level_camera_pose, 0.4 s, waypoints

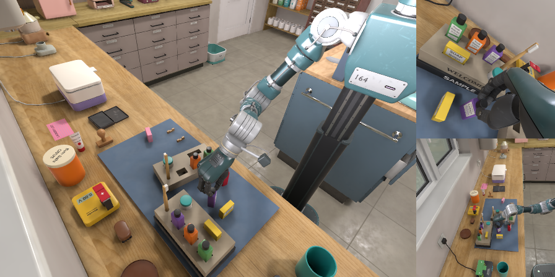R 48 597 388, 0 100 0, -81 1 -58, 11, tips 16 33 124, 24 60 126, 6 58 126, -10 40 63, -21 39 57. Camera 696, 4 70 71, 100 -6 0
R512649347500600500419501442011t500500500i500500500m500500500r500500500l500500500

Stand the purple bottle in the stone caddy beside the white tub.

R512644347500600500428500431000t501509498i499495498m500495498r500500496l500500497
